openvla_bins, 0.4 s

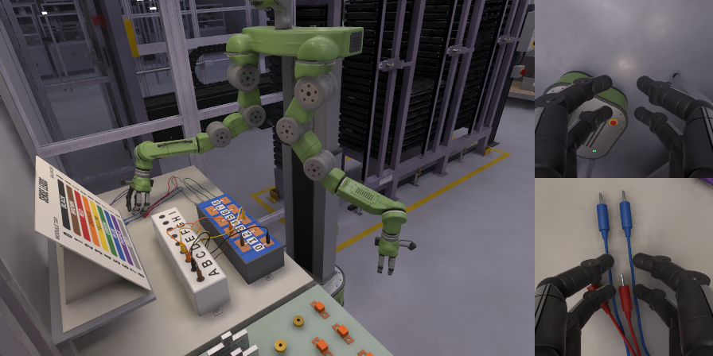R -555 134 1332, -24 95 17, -73 -30 62, 18, tips 18 -17 147, 18 17 147, -18 17 146, -18 -17 147. L 453 343 1212, 7 87 48, -35 47 -81, 24, tips 18 20 146, 18 -20 147, -18 -20 147, -18 20 147. Base. Camera 1586, -6 -87 -49

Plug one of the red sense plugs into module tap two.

129 133 131 128 128 128 14 128 133 128 128 124 128 128 124 128 128 132 128 128 128 128 128 128 128 47 128 128 128 128 128 128 128 128 128 128 128 128 128 128 128
